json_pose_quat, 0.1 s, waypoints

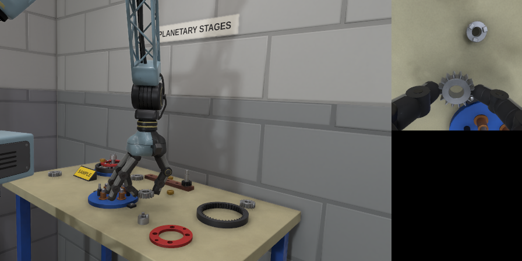R 519 -171 70, 0 0 -100, -69 72 0, 42, tips 0 -34 175, 30 103 172, 0 31 178, -30 102 173. Base. Camera -239 -569 348, 94 31 -11, 32 -95 5
{"arm": {"position": [0.519, -0.171, 0.070], "rotation": [0.001, 0.374, -0.928, 0.001], "gripper": 0.042, "thumb": [0.000, -0.034, 0.175], "index": [0.030, 0.103, 0.172], "middle": [0.000, 0.031, 0.178], "ring": [-0.030, 0.102, 0.173]}, "base": [0.000, 0.000, 0.000]}

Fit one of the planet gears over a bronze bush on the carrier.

{"arm": {"position": [0.521, -0.072, 0.090], "rotation": [0.002, 0.511, -0.860, 0.000], "gripper": 0.028, "thumb": [0.000, -0.016, 0.170], "index": [0.030, 0.095, 0.176], "middle": [0.000, 0.003, 0.168], "ring": [-0.030, 0.096, 0.176]}}
